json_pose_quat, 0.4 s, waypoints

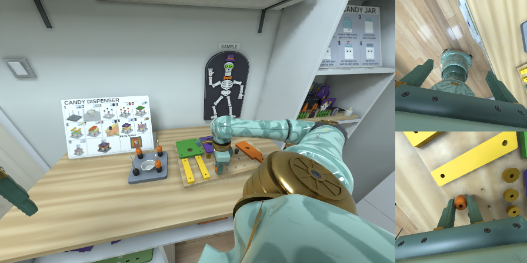R 268 -469 39, -1 0 -100, 56 -83 -1, 25. L 412 18 285, 0 0 -100, 0 -100 0, 110. Base. Head -60 32. Camera 144 -78 479, 43 -73 -53, -86 -51 0
{"right": {"position": [0.268, -0.469, 0.039], "rotation": [0.002, -0.956, -0.294, 0.003], "gripper": 0.025}, "left": {"position": [0.412, 0.018, 0.285], "rotation": [0.000, -1.000, 0.000, 0.000], "gripper": 0.110}, "base": [0.000, 0.000, 0.000], "head": [-1.039, 0.555]}

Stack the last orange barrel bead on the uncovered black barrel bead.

{"right": {"position": [0.269, -0.468, 0.054], "rotation": [0.002, -0.956, -0.294, 0.002], "gripper": 0.015}}
